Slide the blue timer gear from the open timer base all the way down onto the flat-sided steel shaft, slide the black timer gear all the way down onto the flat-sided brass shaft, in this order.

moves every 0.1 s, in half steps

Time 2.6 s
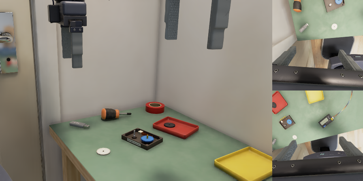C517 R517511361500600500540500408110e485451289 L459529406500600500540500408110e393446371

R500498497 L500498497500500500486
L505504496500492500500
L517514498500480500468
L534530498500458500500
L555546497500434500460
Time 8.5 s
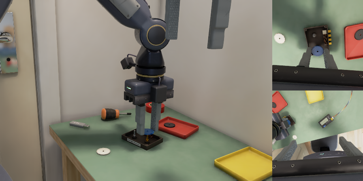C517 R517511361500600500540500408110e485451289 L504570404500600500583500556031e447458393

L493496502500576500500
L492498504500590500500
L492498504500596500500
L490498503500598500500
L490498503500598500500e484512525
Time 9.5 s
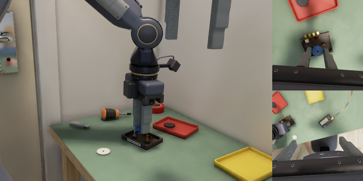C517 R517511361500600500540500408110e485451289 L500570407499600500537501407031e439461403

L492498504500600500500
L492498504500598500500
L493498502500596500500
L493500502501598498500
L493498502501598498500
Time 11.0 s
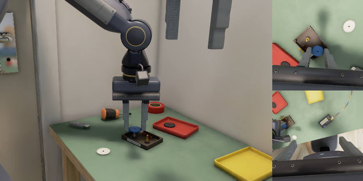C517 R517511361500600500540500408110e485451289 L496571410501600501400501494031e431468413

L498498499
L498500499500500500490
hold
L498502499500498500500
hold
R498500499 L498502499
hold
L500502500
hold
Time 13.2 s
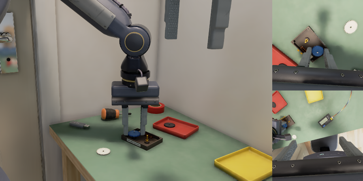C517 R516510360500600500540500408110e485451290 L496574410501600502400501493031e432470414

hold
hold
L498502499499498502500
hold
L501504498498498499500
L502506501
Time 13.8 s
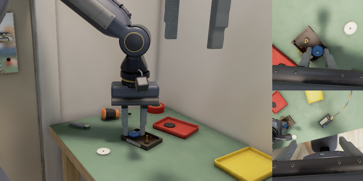C517 R516510360500600500540500408110e485451290 L496574409501600501400501491031e432469414

hold
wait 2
L500502500
L498500499499498502500
hold
L500504500500498500500
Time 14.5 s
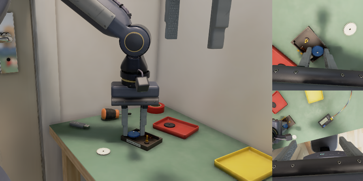C517 R517510360500600500540500408110e485451290 L495574409501600501400501490031e432469414

hold
hold
L500504503
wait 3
L500502500
L498500499500498500500
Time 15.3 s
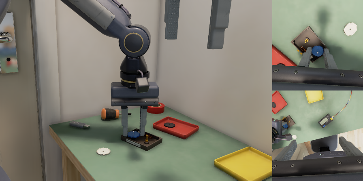C517 R516511360500600500540500408110e485451290 L495574409501600501401501490031e432469414

hold
L500502500
L500504500
hold
hold
hold
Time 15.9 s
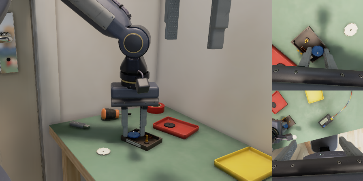C517 R517511361500600500540500408110e485451290 L495574409501600502401501489031e433469414

L498500499497500500505
L498496499497500500510
L499498502500498500506
hold
L497498500500500500500
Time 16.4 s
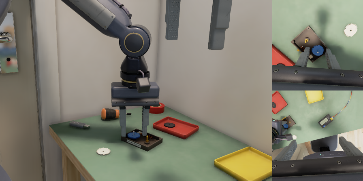C517 R517511361500600500540500408110e485451289 L495574409501600501401501488041e432469413

hold
hold
hold
L499500502
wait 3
L497496500
L499490502
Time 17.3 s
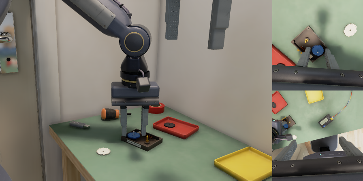C517 R517511361500600500540500408110e485451289 L495574409501600501401501489037e432468413

L499478502
L503472502
L519476514500496500500
L538484529500494500500
L559494545499490502500
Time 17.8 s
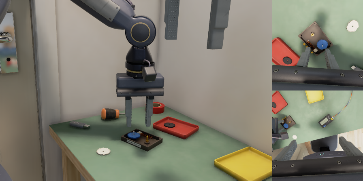C517 R517511361500600500540500408110e485451289 L499569413501600501401501486037e433468413

L576500555499488502500e552552527
L582510564499486502500
L498500506500500500500
R495502504
R498500503 L501500506
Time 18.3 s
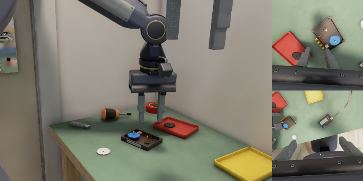C517 R517511360500600500540500408110e485451289 L506568417500600501401500483037e437472415

R498498503 L498502503
hold
L498500503
Le507490490
Le510484483
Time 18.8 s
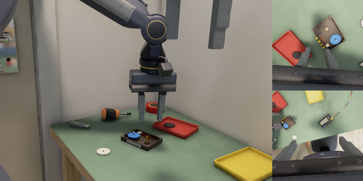C517 R517511361500600500540500408110e485451289 L506568418500600501402500483037e437471414

L498500499e510486483
hold
hold
R498498496
hold
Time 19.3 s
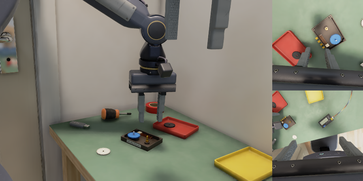C517 R517511361500600500540500408110e485451289 L506568418500600501402500483037e438469412

hold
Le510490487
Le518480473
Le521478468
Le521480468
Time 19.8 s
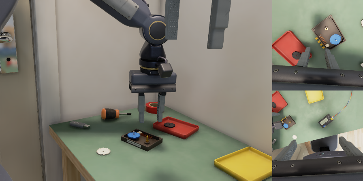C517 R517511361500600500540500408110e485451289 L506568418500600501401500483037e441466408

Le522480467
Le522482467
Le522484467
Le522486467
Le523488470
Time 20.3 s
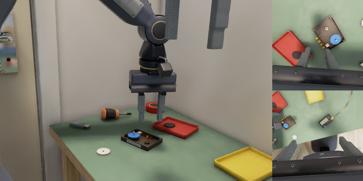C517 R517511361500600500540500408110e485451289 L506568418500600501402500483037e447461399

hold
hold
hold
L511500508500498500500
L527502520500496500500
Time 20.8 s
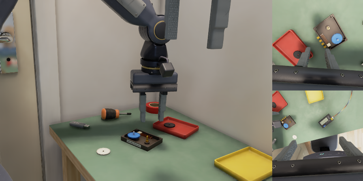C517 R517511361500600500540500408110e485451289 L508568419500600501402500482037e449461397

L548506539500492500500
L563506550500488500500
L556506542500490500500
L537504528500494500500
L516500512
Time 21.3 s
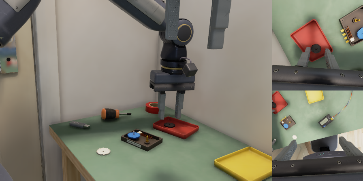C517 R517511361500600500540500408110e485451289 L520570429499600500403499475037e459470401

L506498502501498498500
hold
hold
L500510497
L500520497
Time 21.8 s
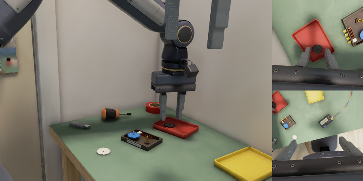C517 R517511361500600500540500408110e485451289 L521572429500600500403500474037e460471401

L500524497
L500520497
L500514497
L498508499
L498504499
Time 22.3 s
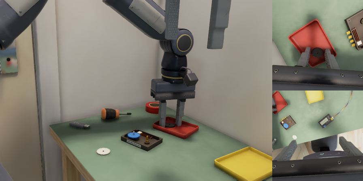C517 R517511361500600500540500408110e485451289 L521576429500600500403500474037e461473402

hold
L500498497
hold
L500496497500500500492
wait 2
L500498497500500500492
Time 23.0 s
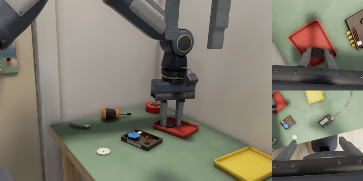C517 R517511361500600500540500408110e485451289 L521576429500600500403500474031e461473402

hold
L498498499500500500492
L498498499
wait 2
L500490497
L498482496
L496468495500496500500
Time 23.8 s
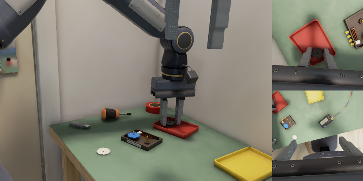C517 R517511361500600500540500408110e485451289 L521574429500600500403500474031e461472402

L494460491500490500500
L489464482500470500500
L481476468500450500500e494470468
L476486459500432500500
L472494454500424500500
